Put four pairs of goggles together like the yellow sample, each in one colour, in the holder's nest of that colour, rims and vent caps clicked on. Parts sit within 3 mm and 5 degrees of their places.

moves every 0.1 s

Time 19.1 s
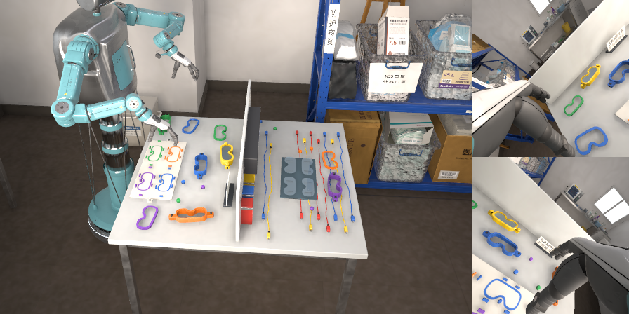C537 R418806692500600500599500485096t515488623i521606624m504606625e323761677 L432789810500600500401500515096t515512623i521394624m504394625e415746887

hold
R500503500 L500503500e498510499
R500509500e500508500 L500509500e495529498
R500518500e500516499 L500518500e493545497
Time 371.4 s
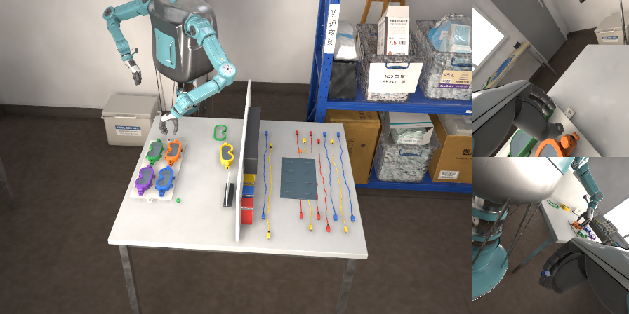C537 R348846905500600500560500420012t516533624i521560626m504560625e305775985 L413850780504600498597496478030t515476624i521430625m504431625e487785815

L495487527501490504500e523481505
L496490520501493503500
L498494510501496502500
hold
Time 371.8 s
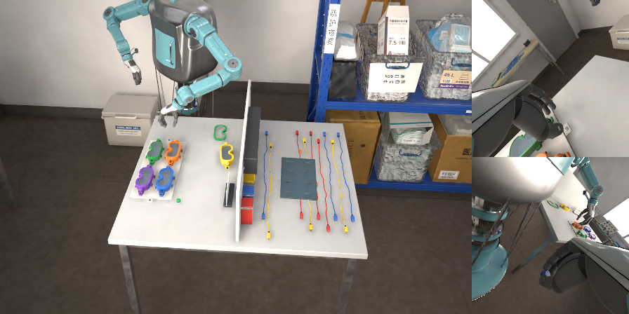C537 R348846905500600500560500420012t516533624i521560626m504560625e305776985 L411846788500600500599500489030t515476624i521430625m504431625e494778817

hold
L500501500
hold
B498496504
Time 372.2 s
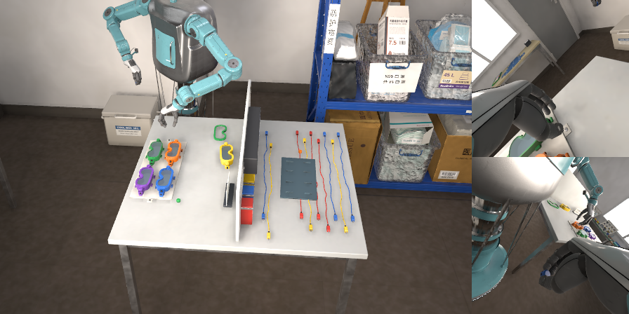C537 R348846905500600500560500420012t516533624i521560626m504560625e305776985 L411846788500600500599500489030t515476624i521430625m504431625e494779817

B495486515
B490473529
B486460543
B484450553
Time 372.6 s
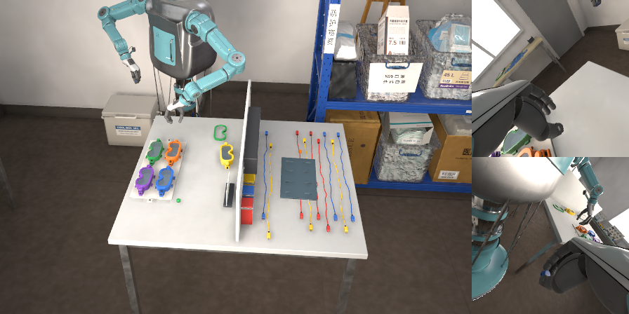C537 R345846910500600500568500427012t516533624i521560626m504560625e296776986 L419846801500600500600500499030t515476624i521430625m504431625e498779833

B483445558
B483446557
B484452551
B487461542
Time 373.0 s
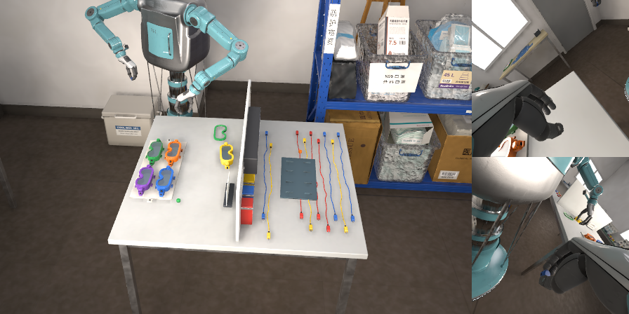C537 R337846920500600500579500439012t516533624i521560626m504560625e276776986 L429846825500600500599500515030t515476624i521430625m504431625e502779870

B491473529
B496488514
B499500508
B498508516
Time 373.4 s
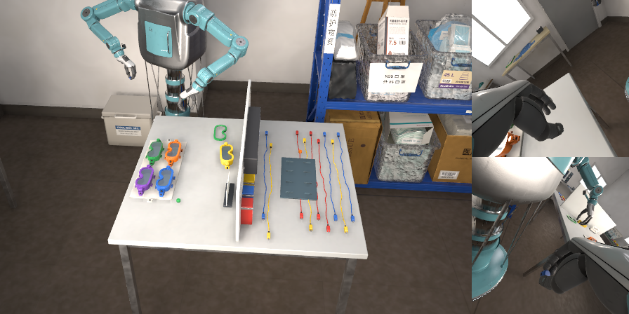C537 R336846921500600500582500443012t516533624i521560626m504560625e270776985 L432846830500600500598500520030t515476624i521430625m504431625e502779882

B494513530
B491516544
B488519555
B486522564
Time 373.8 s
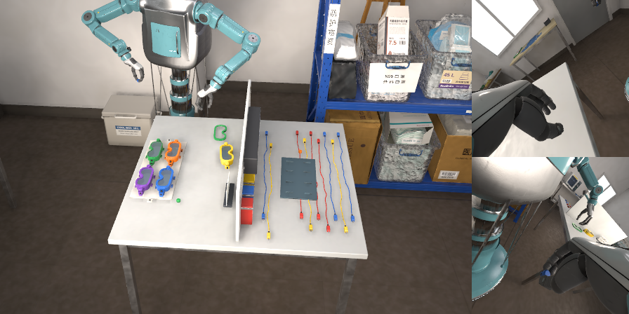C537 R351846912500600500589500455012t516533624i521560626m504560625e276776969 L459846836500600500594500534030t515476624i521430625m504431625e518779895

B485524570
B484525573
B484525573
B484524570
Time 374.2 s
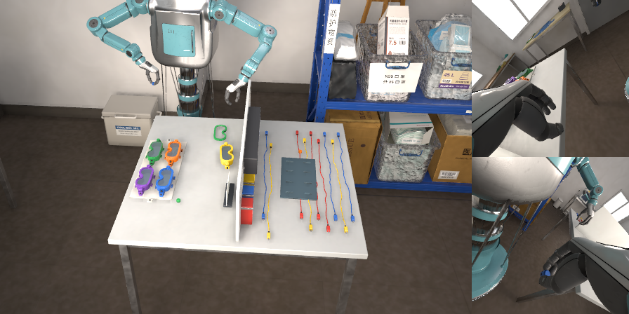C537 R376846904500600500597500476012t516533624i521560626m504560625e289776943 L498846853500600500584500554030t515476624i521430625m504431625e542779924

B486522565
B488520557
B491516546
B493512534
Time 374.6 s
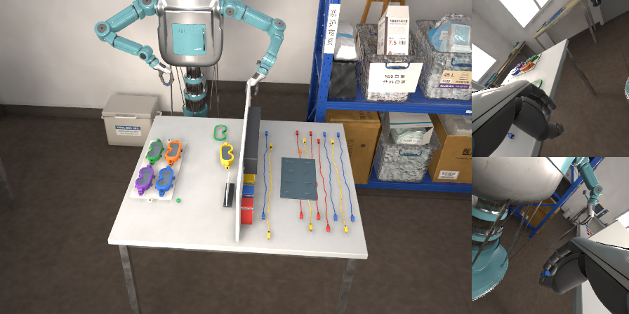C537 R395846902500600500600500492012t516533624i521560626m504560625e304776924 L523846871499600500575501567030t515476624i521430625m504431625e556779950

B496507520
B500503507
B506505499
B515511497
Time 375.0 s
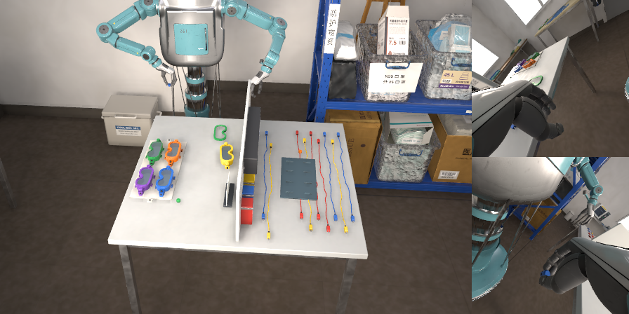C537 R398846900500600499600500494012t516533624i521560626m504560625e308776920 L527846872500600500573500568030t515476624i521430625m504431625e559779954

B526519496
B535526495
B541531494
B546535493
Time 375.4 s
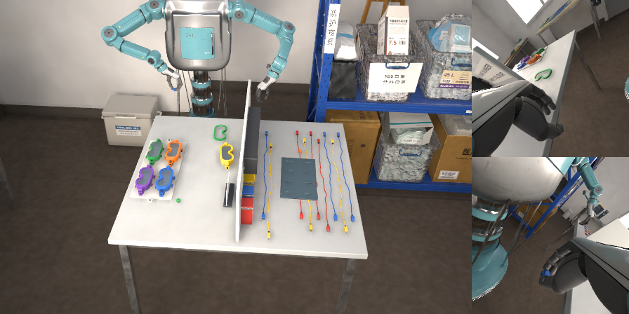C537 R409846885500600500600500492012t516533624i521560626m504560625e318776908 L537846855500600500574500567030t515476624i521430625m504431625e570779938

B550537492
B552538491
B552538492
B549537492
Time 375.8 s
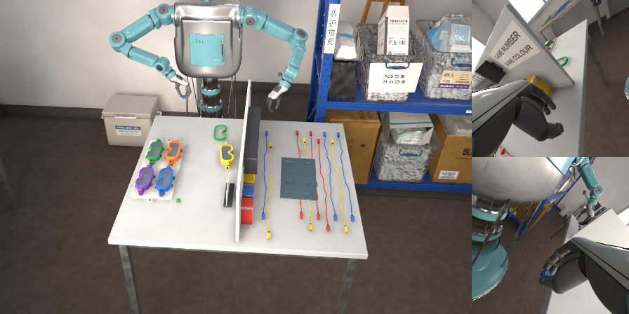C537 R424846863500600500599500489012t516533624i521560626m504560625e333776888 L551846829500600500576500565030t515476624i521430625m504431625e586779913

B545533493
B539529494
B531524495
B523517496
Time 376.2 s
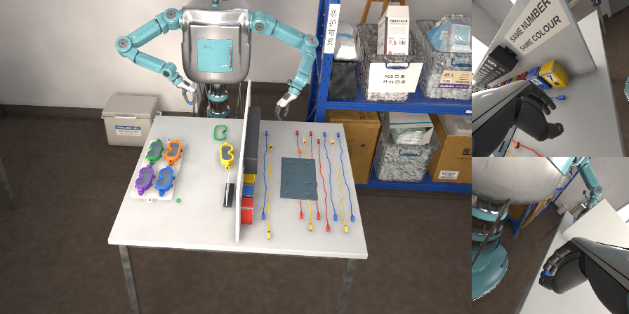C537 R434846847500600500599500488012t516533624i521560626m504560625e345776873 L561846811500600500577500564030t515476624i521430625m504431625e598779892

B514510498
hold
hold
hold
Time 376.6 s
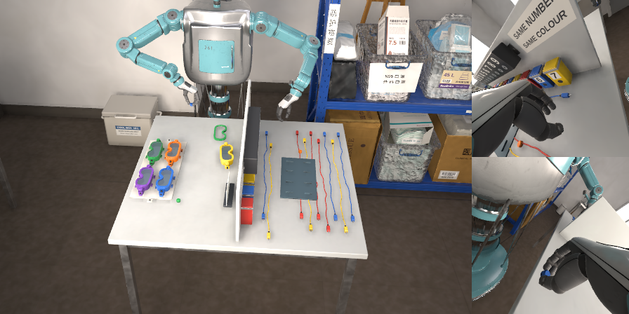C537 R435846845500600500599500488012t516533624i521560626m504560625e347776870 L562846809500600500577500563030t515476624i521430625m504431625e600779888

hold
hold
hold
hold
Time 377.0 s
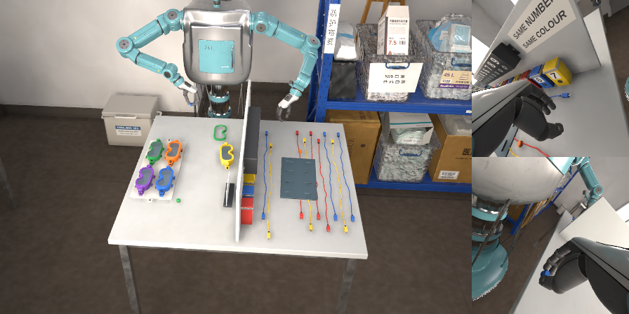C537 R435846845500600500599500487012t516533624i521560626m504560625e347776870 L562846809500600500577500564030t515476624i521430625m504431625e600779888

L504502490500493500500
L508504478500485500500
L513507465500475500500
L517509456500469500500
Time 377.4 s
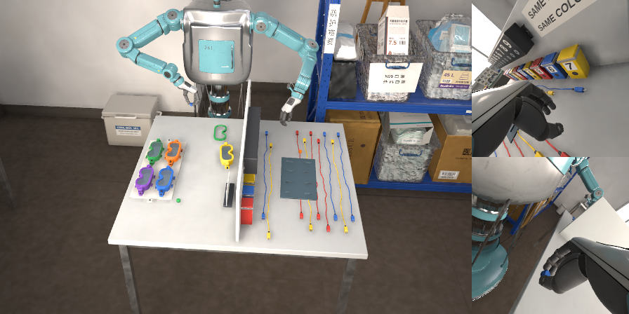C537 R435846845500600500599500487012t516533624i521560626m504560625e347776870 L566848798500600500559500581030t515476624i521430625m504431625e598783885

L520510450500464500500
L521510447500462499500
L521511446499461499500
L521511446499461499500
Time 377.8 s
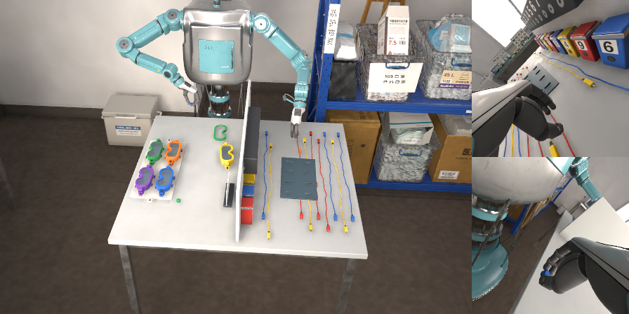C537 R435846845500600500599500487012t516533624i521560626m504560625e347776870 L575853777499600500509500600030t515476624i521430625m504431625e588794873

L520513450499464499500
L517514456499469499500
L511516471500478499500
L506515484500488499500
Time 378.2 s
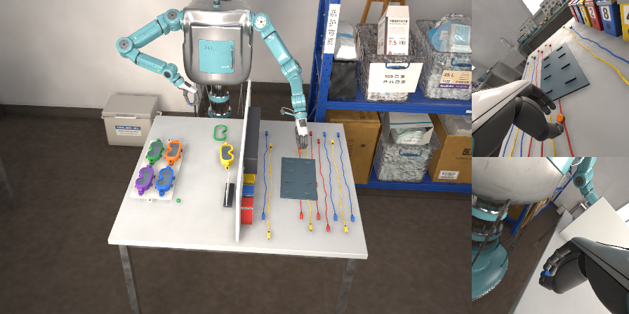C537 R435846845500600500599500487012t516533624i521560626m504560625e347776870 L581859761499600501471499596030t515476624i521430625m504431625e573799857

L503510494499495499500
L501504498
hold
hold
hold
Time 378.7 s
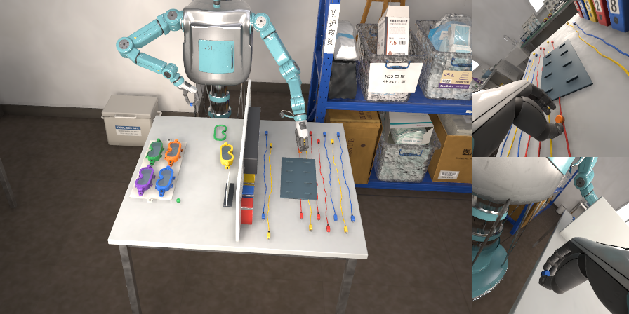C537 R435846845500600500599500487012t516533624i521560626m504560625e347776870 L581860760500600500469500595030t515476624i521430625m504431625e571800855

L500503500
L500506499501500500500
L500509499
L500510500t500498500i500503500m500503500
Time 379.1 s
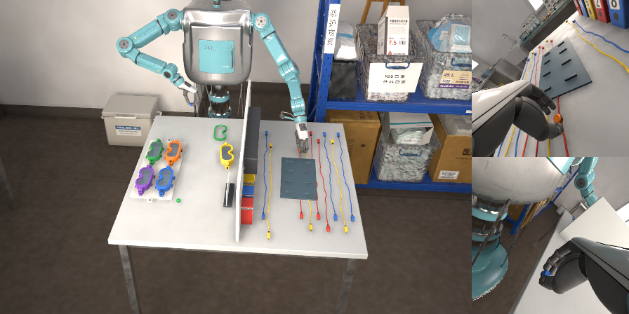C537 R435846845500600500599500487012t516533624i521560626m504560625e347776870 L581863760500600500469500595030t515476624i521431625m504431625e570800854

L500509500t500496500i500505500m500505500
L500507500t500496500i500505500m500505500
Lt500496500i500505500m500505500
Lt500496500i500505500m500505500
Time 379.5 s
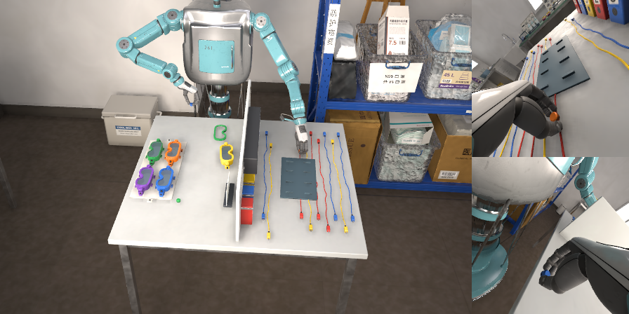C537 R435846845500600500599500487012t516533624i521560626m504560625e347776870 L581866760500600500469500595019t515471624i521437625m504437625e569800853

L500500500t500496500i500505500m500505500
Ri500497499m500499500 Lt500496500i500505500m500505500
Lt500501500i500506500m500506500
Lt500498499i500502499m501501499
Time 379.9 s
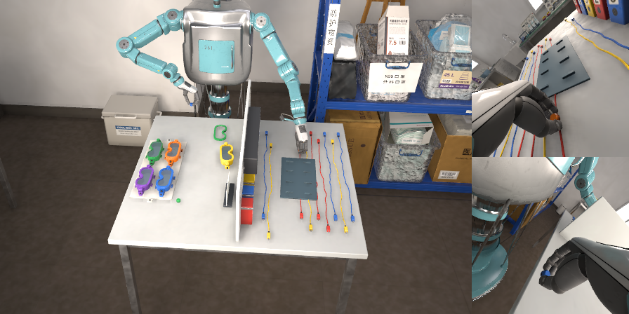C537 R435846845500600500599500487012t516533624i521560625m504561625e347776870 L581866760500600500469500595013t515471625i521442626m504443626e569800853

Lt501493498i499503498
Lt501489497i499503498m500500498
Lt501491498m500502499
hold
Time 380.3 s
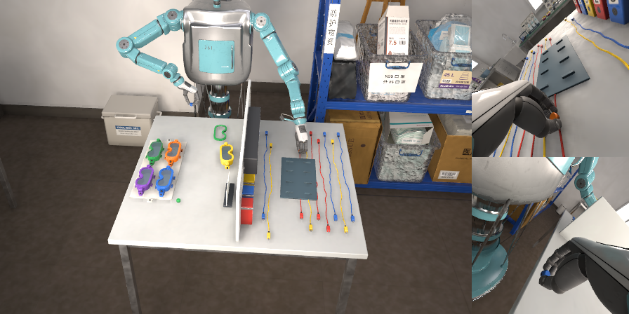C537 R435846845500600500599500487012t516533624i521560625m504561625e347776870 L581866760500600500469500595012t516468624i521441625m504441625e569800853

Lt500496499i500503499
L499495501
L497487502
L490479507500502500500
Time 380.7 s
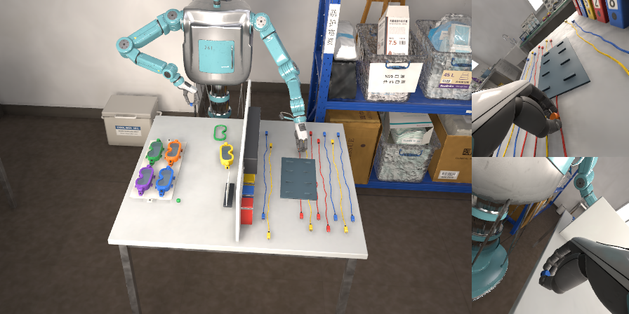C537 R435846845500600500599500487012t516533624i521560625m504561625e347776870 L580862761500600500469500595012t515469624i521441625m504441625e570800855

L480475513500505500500
L470474519500507500500t500495499i500504499
L463476523500508500500t500494499
L461480524500509500500t500493498
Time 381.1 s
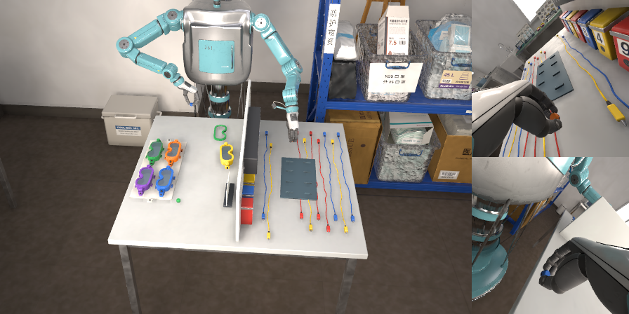C537 R435846845500600500599500487012t516533624i521560625m504561625e347776870 L567852769501600500479501598012t515469624i521441625m504441625e575802863

L464483523500508501500i500504499
L471486518501507501500
L479490513501505500500i499505498
L487495508500503500500
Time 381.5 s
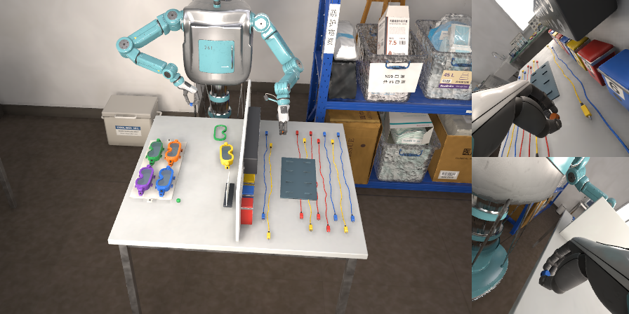C537 R435846845500600500599500487012t516533624i521560625m504561625e347776870 L556847776501600500487500599012t515468624i521441625m504441625e577803869

L495498503
hold
Lt500496499i500503499
Rm500498499 L500500500
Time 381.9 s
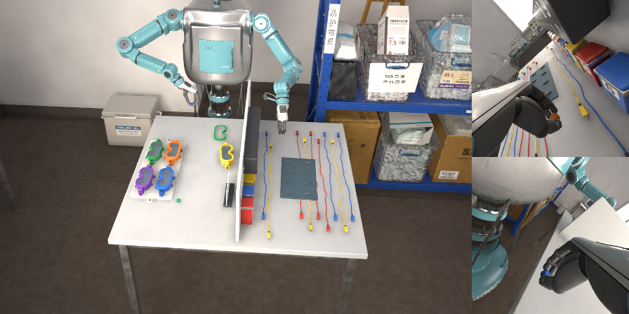C537 R435846845500600500599500488012t516533624i521560625m504561625e347776870 L556846776500600499488501599012t515469624i521441625m504441625e577803869

B499499501
Lt500495499 B497495509
B493486523
B489477540
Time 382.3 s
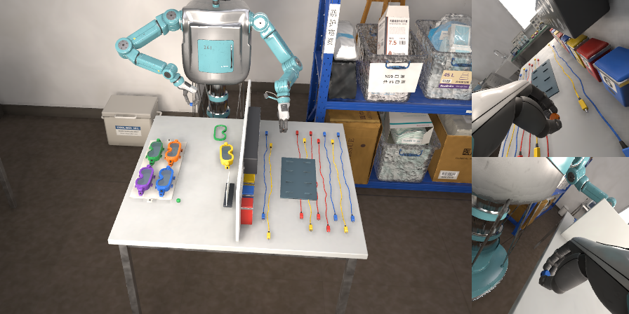C537 R435846845500600500600500492012t516533624i521560625m504560625e346776867 L558847782500600500483500599012t515469624i521441625m504441625e575803874

B486468553
B483463563
B482460568
B482460568
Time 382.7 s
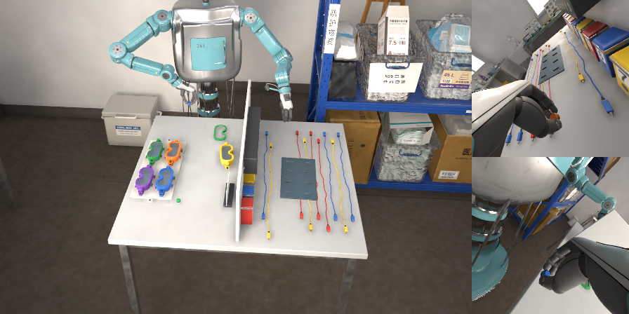C537 R431846847500600500599500511012t516533624i521560625m504560625e340776853 L564846809500600499465501594012t515469624i521441625m504441625e565803901

B484463563
B486468554
B489476541
L501501499501500500500 B493485526
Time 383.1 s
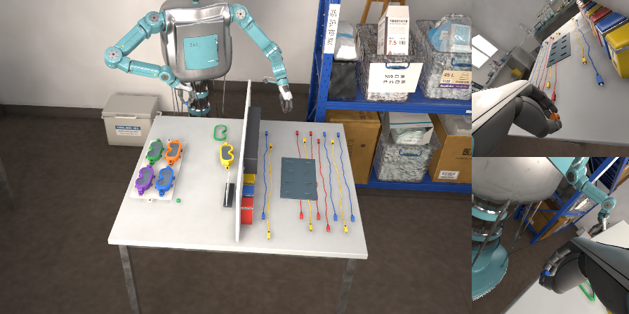C537 R428846848500600500597500526012t516533624i521560625m504560625e337776838 L565846830500600499451501587012t515469624i521441625m504441625e551803923

B497494511
B498494505
B494487508
B489475516
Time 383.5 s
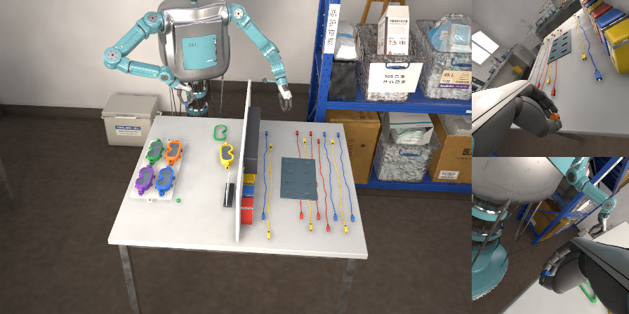C537 R426846848500600500596500529012t516533624i521560625m504560625e335776835 L564847834500600500449500586012t515469624i521441625m504441625e546803926

B485465524
B482456530
B479450534
B477445538
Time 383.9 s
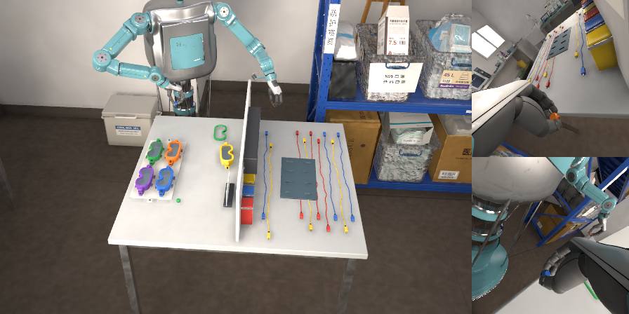C537 R411846848500600500593500538012t516533624i521560625m504560625e323776828 L549847847500600500441500581012t515469624i521441625m504441625e526803936

B476441541
B475438542
B475438542
B475440541
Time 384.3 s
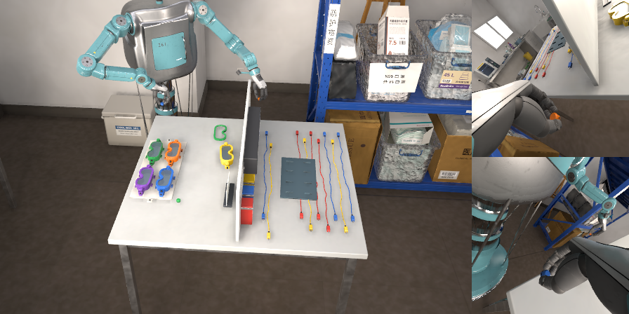C537 R391846845500600500587500549012t516533624i521560625m504560625e307776815 L529846862500600500431500572012t515469624i521441625m504441625e494803948

L500500500 B477444539
B479448536
B481454532
B484462527
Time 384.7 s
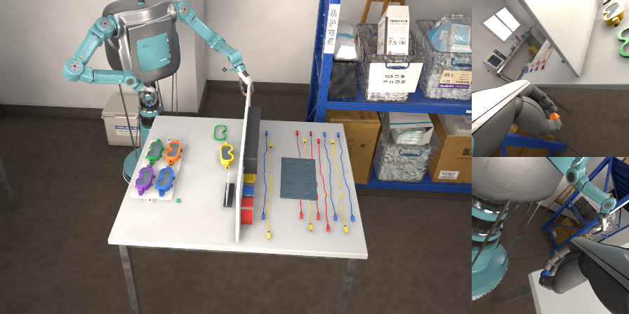C537 R375846841500600500581500558012t516533624i521560625m504560625e295776802 L510846873500600500424500565012t515469624i521441625m504441625e466803955

B488471520
B491480514
B495490507
B499494504
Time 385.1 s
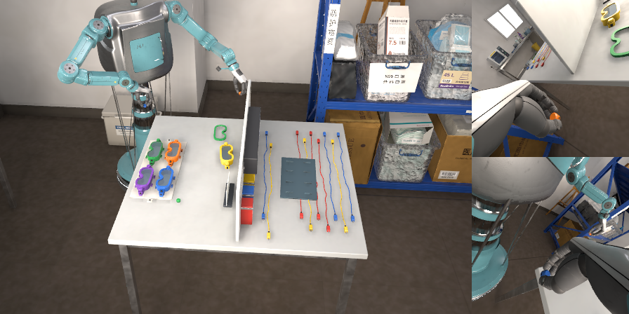C537 R370846840500600500579500561012t516533624i521560625m504560625e290776796 L504846876500600500421500562012t515469624i521441625m504441625e454803957

B501489505
B502477511
B503465517
B504454523
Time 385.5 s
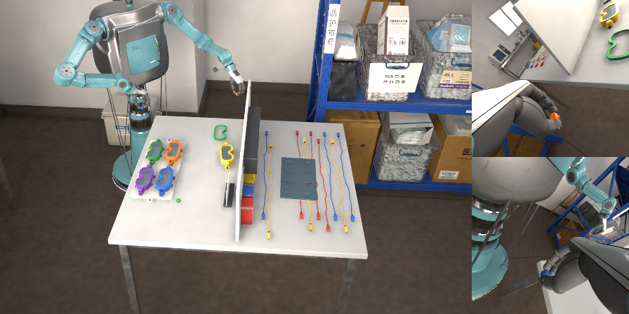C537 R365846832500600500577500564012t516533624i521560625m504560625e287776788 L498846874500600500419500559012t515469624i521441625m504441625e446803953

B505446527
B506440529
B506437531
B506436532
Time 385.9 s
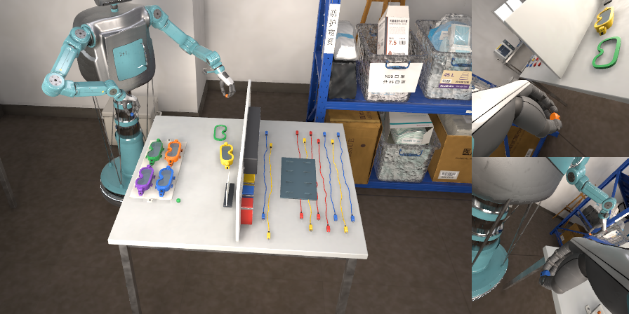C537 R354846814500600500571500571012t516533624i521560625m504560625e281776764 L483846867500600500414500551012t515469624i521441625m504441625e425803942

B506436532
B506439530
B506444528
B505452524
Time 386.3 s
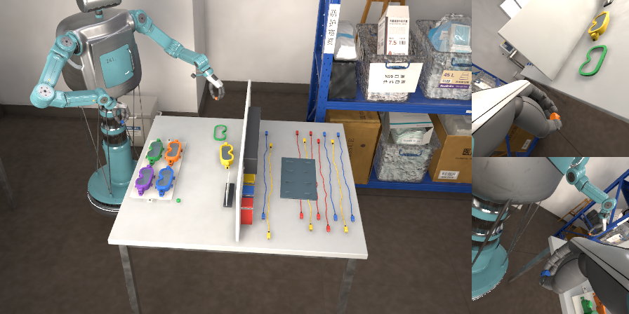C537 R346846795500600500564500577012t516533624i521560625m504560625e277776738 L468846859500600500410500543012t515469624i521441625m504441625e404803929

B504461520
B503471515
B501482509
B501493504
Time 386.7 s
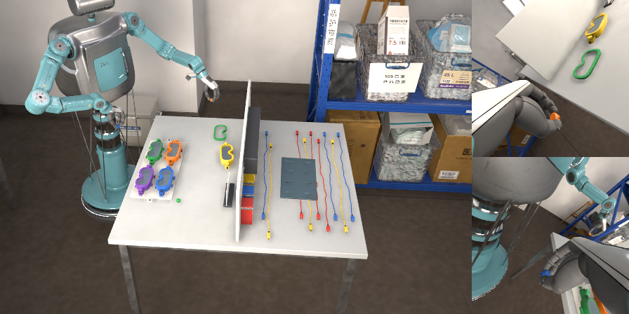C537 R342846787500600500561500579012t516533624i521560625m504560625e276776724 L463846856500600501408500540012t515469624i521441625m504441625e394803922

B506495503
B515489505
B525481509
B535473513
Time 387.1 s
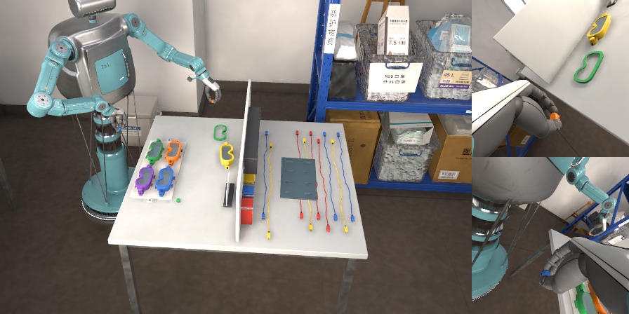C537 R347846779500600500559500580012t516533624i521560625m504560625e281776717 L466846850500600500407500538012t515469624i521441625m504441625e395803916

B542467516
B547463518
B549462519
B550462520
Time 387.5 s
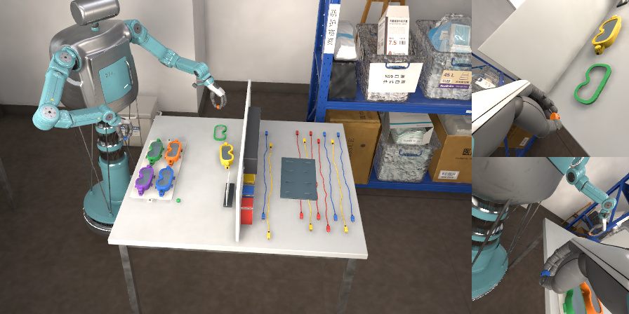C537 R360846756500600500555500584012t516533624i521560625m504560625e296776692 L474846834500600500406500533012t515469624i521441625m504441625e399803897

B548463519
B544466517
B538470515
B531476512
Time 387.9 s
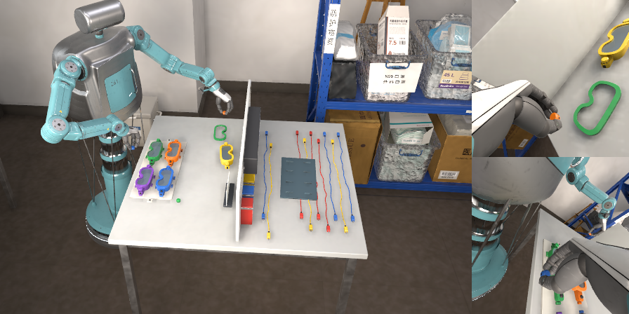C537 R372846737500600500551500586012t516533624i521560625m504560625e313776668 L483846820500600501404500528012t515469624i521441625m504441625e405803878

B521484508
B511492504
hold
hold
